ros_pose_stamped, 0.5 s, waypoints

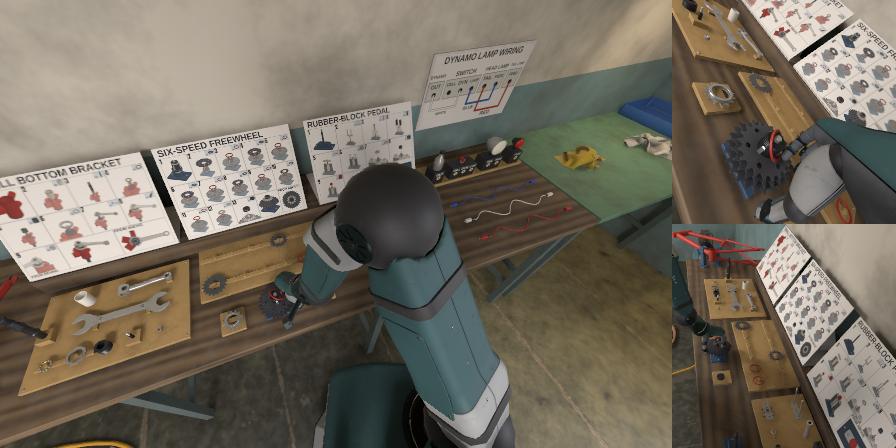R 332 346 72, 1 1 -100, 64 77 2, 40, tips 15 9 125, 16 84 125, 6 44 74. Base. Camera 17 181 796, 64 7 -77, 10 -99 0
pose: {position: {x: 0.3324, y: 0.3462, z: 0.0724}, orientation: {x: 0.342, y: 0.940, z: 0.009, w: 0.004}}
gripper: {position: 0.0399}
thumb: {thumb_x: 0.0152, thumb_y: 0.0089, thumb_z: 0.1247}
index: {index_x: 0.0156, index_y: 0.0837, index_z: 0.1250}
middle: {middle_x: 0.0064, middle_y: 0.0438, middle_z: 0.0742}
base: {forward: 0.0000, left: 0.0000, turn_left: 0.000}

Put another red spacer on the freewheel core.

pose: {position: {x: 0.3453, y: 0.3706, z: 0.0785}, orientation: {x: 0.336, y: 0.942, z: 0.009, w: 0.004}}
gripper: {position: 0.0403}
thumb: {thumb_x: 0.0151, thumb_y: 0.0089, thumb_z: 0.1248}
index: {index_x: 0.0156, index_y: 0.0833, index_z: 0.1248}
middle: {middle_x: 0.0064, middle_y: 0.0431, middle_z: 0.0735}
